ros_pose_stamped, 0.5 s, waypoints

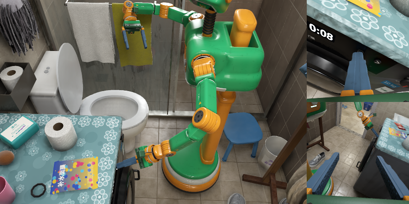R 360 -103 1010, -25 88 -41, 93 33 16, 80. L 396 425 795, 85 6 -52, 33 -84 44, 0. Camera 240 937 1751, 2 -67 -74, -100 -4 0
right_pose: {position: {x: 0.3598, y: -0.1028, z: 1.0101}, orientation: {x: -0.446, y: -0.711, z: -0.366, w: 0.402}}
right_gripper: {position: 0.0800}
left_pose: {position: {x: 0.3964, y: 0.4248, z: 0.7951}, orientation: {x: 0.832, y: 0.262, z: 0.476, w: 0.114}}
left_gripper: {position: 0.0000}

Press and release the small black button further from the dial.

right_pose: {position: {x: 0.3614, y: -0.1026, z: 1.0096}, orientation: {x: -0.446, y: -0.711, z: -0.366, w: 0.402}}
left_pose: {position: {x: 0.3652, y: 0.4132, z: 0.7937}, orientation: {x: 0.804, y: 0.271, z: 0.506, w: 0.152}}
left_gripper: {position: 0.0250}
